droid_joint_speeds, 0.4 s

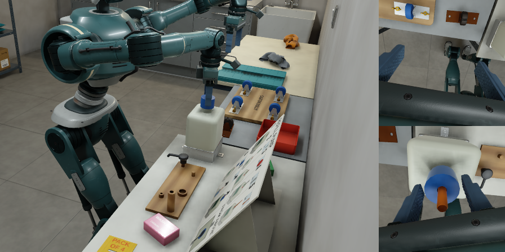R joints 106 11 -97 91 -76 85 -126, 430 22 213, 2 0 -100, 41 -91 0, 59. L joints 123 60 -99 101 -70 106 -137, 418 307 332, 0 0 -100, 0 -100 0, 110. Torso joints 383. Base. Camera 811 -1091 707, -33 83 -46, 91 40 7

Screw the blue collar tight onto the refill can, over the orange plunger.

[0.00, -0.01, 0.00, -0.01, 0.00, 0.00, 0.00, 0.61, 0.00, 0.00, 0.00, 0.00, 0.00, 0.00, 0.00, 0.00, 0.000, 0.000, 0.000, 0.000]
